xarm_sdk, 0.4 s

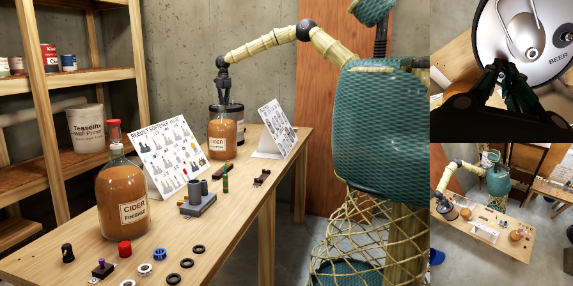R 910 -108 273, 0 -1 -100, -49 -87 1, 14. Base. Camera -308 1374 564, 64 -72 -27, -76 -65 -4
arm.set_servo_cartesian([910.3, -108.3, 273.4, 179.7, -0.1, -29.6])
arm.set_gripper_position(103)
base.move(0.0, 0.0, 0.0)

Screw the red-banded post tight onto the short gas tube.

arm.set_servo_cartesian([910.1, -109.6, 273.2, 179.5, 0.0, -48.9])
arm.set_gripper_position(67)
